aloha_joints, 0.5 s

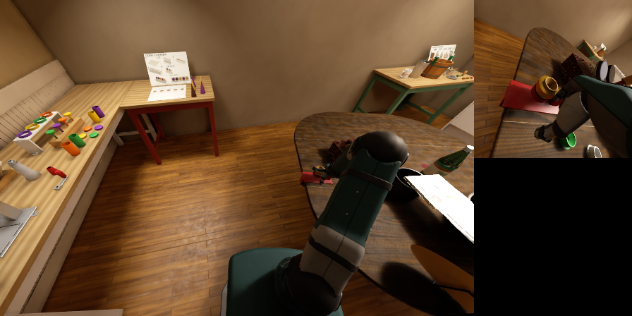R joints 33 47 102 -7 0, 567 -317 86, 0 0 -100, 84 -55 0, 45, tips 15 4 124, 12 86 125, 6 44 74. Torso joints 630. Base. Camera 16 174 846, 68 2 -74, 2 -100 0
[0.582, 0.825, 1.787, -0.114, -0.005, 0.47, 0.015, 0.004, 0.124, 0.012, 0.086, 0.125, 0.006, 0.044, 0.074, 0.630, 0.000, 0.000, 0.000]

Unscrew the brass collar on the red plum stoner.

[0.555, 0.892, 1.631, -0.025, 0.005, 0.53, 0.015, 0.007, 0.124, 0.015, 0.098, 0.124, 0.006, 0.044, 0.074, 0.630, 0.000, 0.000, 0.003]
